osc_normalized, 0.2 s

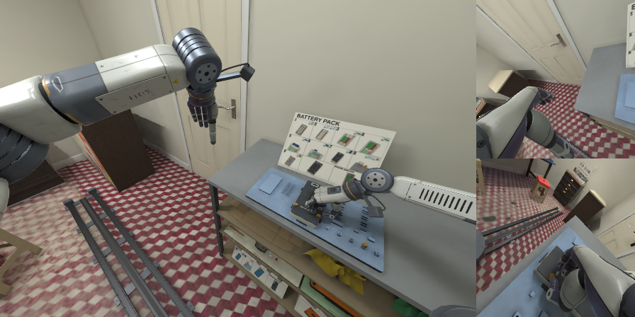R 414 -388 51, 0 0 -100, 60 80 0, 7, tips 18 31 106, 18 63 108, 7 43 74, -10 40 66, -22 39 60. L 589 -40 341, 0 0 -100, -100 0 0, 96, tips 15 12 123, 21 -106 124, 4 -106 125, -13 -107 122, -28 -104 102. Base. Camera 135 -20 558, 79 -18 -58, -23 -97 0

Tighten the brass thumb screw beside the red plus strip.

[0.001, 0.006, 0.001, 0.007, -0.004, 0.593, 0.86, 0.000, 0.000, 0.000, 0.000, 0.000, 0.000, 0.000, 0.000, 0.000, 0.000, 0.000, 0.000, 0.000, 0.000, 0.000, 0.000, 0.000, 0.000, 0.000, 0.000, 0.000, -1.00, 0.000, 0.000, 0.000, 0.000, 0.000, 0.000, 0.000, 0.000, 0.000, 0.000, 0.000, 0.000, 0.000, 0.000, 0.000, 0.000, 0.000, 0.000]
